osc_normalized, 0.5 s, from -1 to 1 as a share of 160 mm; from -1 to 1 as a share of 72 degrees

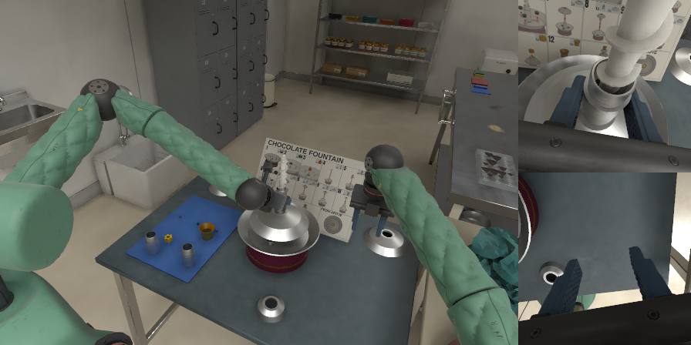R 708 -445 272, 1 0 -100, 9 -100 0, 54. L 770 -166 228, 81 -10 -57, -12 -99 0, 42. Base. Camera -51 -490 885, 76 37 -54, 46 -89 3

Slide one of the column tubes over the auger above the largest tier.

[0.000, 0.000, 0.000, 0.000, 0.000, 0.000, 0.02, 0.001, 0.002, -0.071, 0.000, 0.000, 0.000, 0.42, 0.000, 0.000, 0.000]
